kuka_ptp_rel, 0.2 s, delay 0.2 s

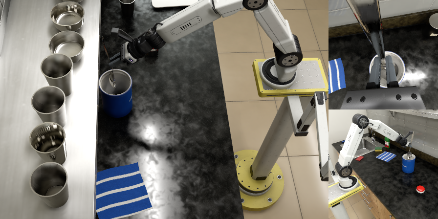R joints 1 28 100 -76 -1 -103, 720 -3 276, 78 1 -62, -1 -100 -2, 10. Camera 639 956 1476, -6 -53 -84, -100 6 4

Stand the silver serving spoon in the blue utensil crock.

PTP_REL {A1 1.49, A2 1.32, A3 -1.66, A4 -11.75, A5 -5.53, A6 7.71}
GRIP(1.3)
